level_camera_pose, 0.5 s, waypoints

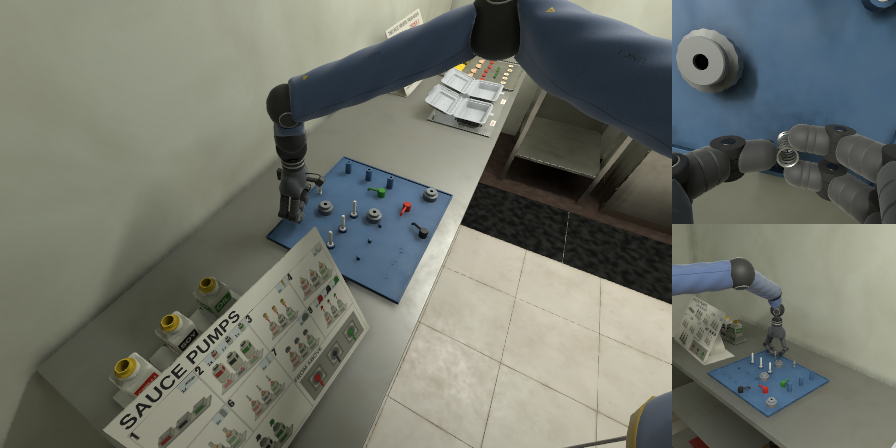R -111 693 675, -1 100 -1, -32 -1 -95, 6, tips 0 -16 159, 15 13 160, -15 11 160. Base. Camera 729, 0 74 67, 100 -1 0
R472673419499600499468499405006t500500500i500500500m500500500 B500500500

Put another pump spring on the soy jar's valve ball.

R454648386506600498468500405004t500501500m500499499
